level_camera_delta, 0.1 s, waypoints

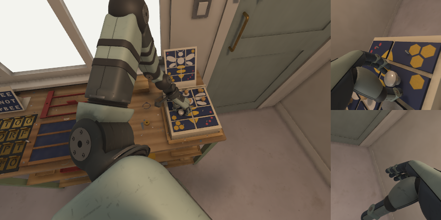R 518 356 -71, 0 100 0, 73 0 69, 81, tips 13 -10 103, 18 89 104, 3 90 105, -11 90 102. L 78 613 364, 0 100 0, -95 0 30, 41, tips 13 -12 105, 20 -66 105, 6 -66 106, -8 -34 55. Base. Head 47 58. Camera 715, 0 85 52, 100 0 0

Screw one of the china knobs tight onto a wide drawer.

R501501500500500500500 L500500500501405500501t500500500i500500500m500500500r500500500 B500500500 E496499
